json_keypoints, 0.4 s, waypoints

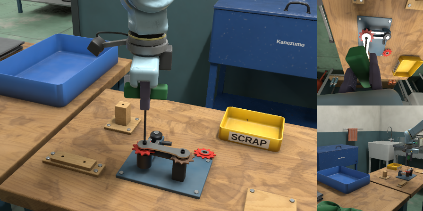R 531 -235 970, 1 0 -100, 95 30 1, 21. Camera -14 -439 1272, 83 27 -48, 33 -94 4
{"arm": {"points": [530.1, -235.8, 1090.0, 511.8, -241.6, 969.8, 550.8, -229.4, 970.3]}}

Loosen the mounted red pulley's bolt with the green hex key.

{"arm": {"points": [524.0, -230.9, 1089.1, 521.3, -239.2, 969.0, 529.2, -220.4, 969.2]}}
